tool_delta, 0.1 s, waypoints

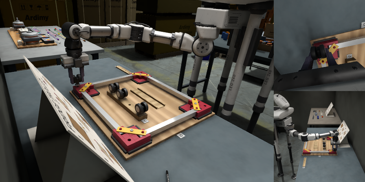R -264 357 799, 0 100 0, 81 0 58, 37. Base. Camera 420, 2 45 89, 100 -5 0

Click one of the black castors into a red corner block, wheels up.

R500500511500500500463 B500500500
